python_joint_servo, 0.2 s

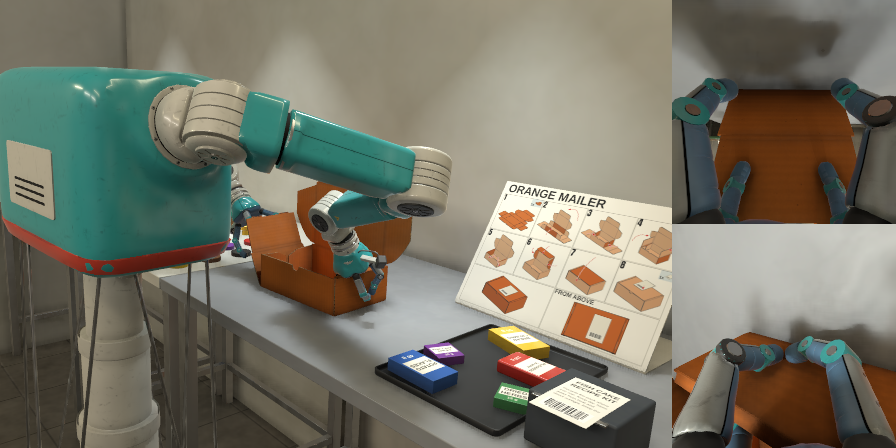R joints 64 45 -87 109 -143 73 136, 475 -181 30, 49 -6 -87, -60 70 -39, 12, tips 0 -10 119, 11 0 119, 0 15 118, -14 0 121. L joints 34 42 -34 91 95 -69 -106, 458 152 78, -1 -76 -65, 71 45 -54, 100, tips 0 57 123, 56 0 123, 0 -56 123, -57 0 123. Torso joints 521. Base. Camera -454 -991 448, 70 68 -21, 71 -71 4
right.servo_j([1.123, 0.789, -1.518, 1.910, -2.496, 1.274, 2.366])
right.gripper.move(0.012)
right.move_thumb(0.000, -0.010, 0.119)
right.move_index(0.011, 0.000, 0.119)
right.move_middle(0.000, 0.015, 0.118)
right.move_ring(-0.014, 0.000, 0.121)
left.servo_j([0.585, 0.734, -0.599, 1.582, 1.661, -1.200, -1.858])
left.gripper.move(0.100)
left.move_thumb(0.000, 0.057, 0.123)
left.move_index(0.056, 0.000, 0.123)
left.move_middle(0.000, -0.056, 0.123)
left.move_ring(-0.057, 0.000, 0.123)
torso.move(0.521)
base.move(0.000, 0.000, 0.000)

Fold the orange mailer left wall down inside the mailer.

right.servo_j([1.111, 0.769, -1.534, 1.890, -2.527, 1.288, 2.385])
right.gripper.move(0.000)
right.move_thumb(0.000, 0.005, 0.108)
right.move_index(-0.013, 0.000, 0.101)
right.move_middle(0.000, -0.006, 0.104)
right.move_ring(0.016, 0.000, 0.099)
left.servo_j([0.601, 0.687, -0.610, 1.586, 1.647, -1.174, -1.827])
left.gripper.move(0.101)
left.move_index(0.057, 0.000, 0.123)
left.move_middle(0.000, -0.057, 0.122)
left.move_ring(-0.057, 0.000, 0.124)
